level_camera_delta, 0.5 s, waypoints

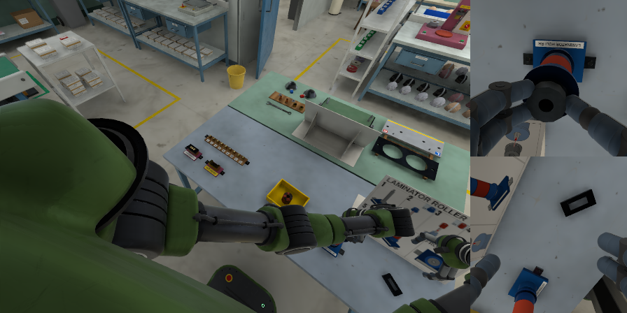R 647 745 108, 0 100 0, -7 0 -100, 86, tips 0 -52 146, 12 51 147, -12 51 147. L 436 799 204, 9 99 -9, -73 13 68, 24, tips 0 21 145, 12 -21 146, -12 -20 146. Base. Camera 1826, 0 81 59, 100 0 0

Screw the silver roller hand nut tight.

R500500500500500500501t500501500i500500500m500501500 L501499499504655500485t500476490i500517494m500517494 B500500500
